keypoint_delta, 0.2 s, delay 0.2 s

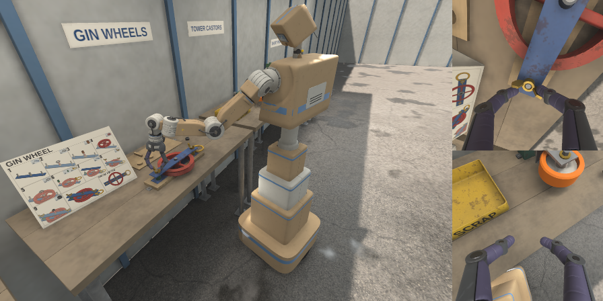R 316 539 1747, -22 84 50, 92 0 40, 43, tips 0 -31 146, 0 29 146. L -370 595 866, -15 98 -11, 98 14 -15, 30, tips 0 23 146, 0 -23 147. Base. Camera 678, -2 51 86, 100 4 0

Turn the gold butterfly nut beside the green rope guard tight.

R500500500496500498504500502t500501500i500499500 L501498499515504512483496489t500509500i500491500 B500500500
